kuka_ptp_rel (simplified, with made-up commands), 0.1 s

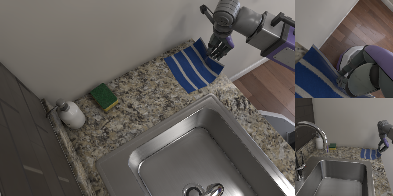R joints 11 105 42 -8 -110 124, 552 -107 958, 34 32 -89, -64 -61 -46, 0, tips 17 48 121, 21 61 122, 3 51 124, -13 51 120, -28 53 107. Torso joints 552. Camera 634 484 1709, 13 -42 -90, -97 -23 -4

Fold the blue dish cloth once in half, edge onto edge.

PTP_REL {A1 -0.16, A2 0.09, A3 1.3, A4 0.01, A5 -0.11, A6 0.15}
